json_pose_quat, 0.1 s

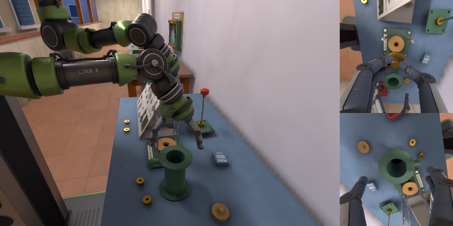R 483 -176 925, 1 0 -100, -93 36 -1, 126, tips 0 -73 145, 12 72 147, -12 72 146. L 484 4 997, 1 1 -100, 100 -2 1, 7, tips 0 12 146, 12 -13 146, -12 -11 146. Base. Camera 378 -580 1259, 18 86 -49, 98 -20 1
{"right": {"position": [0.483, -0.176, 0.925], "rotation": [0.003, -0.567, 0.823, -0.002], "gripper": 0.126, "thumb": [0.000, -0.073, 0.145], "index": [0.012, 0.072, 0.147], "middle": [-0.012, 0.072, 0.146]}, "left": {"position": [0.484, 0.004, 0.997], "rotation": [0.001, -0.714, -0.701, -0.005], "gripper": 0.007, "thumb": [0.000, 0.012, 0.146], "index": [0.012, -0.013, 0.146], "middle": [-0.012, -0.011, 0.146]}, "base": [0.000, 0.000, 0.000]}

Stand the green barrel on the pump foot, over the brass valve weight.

{"right": {"position": [0.483, -0.176, 0.913]}, "left": {"position": [0.484, 0.004, 0.975], "gripper": 0.000, "thumb": [0.000, 0.000, 0.141], "index": [0.012, -0.002, 0.142], "middle": [-0.012, -0.002, 0.143]}}
